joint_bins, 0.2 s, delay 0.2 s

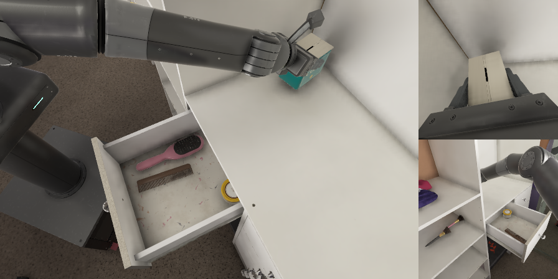R joints -7 65 29 56 -141 -23 -79, 865 422 896, 45 73 -52, 85 -53 -1, 72. Camera 815 -102 1336, -20 43 -88, 94 34 -5

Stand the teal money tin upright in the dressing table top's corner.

118 133 121 117 128 127 135 143
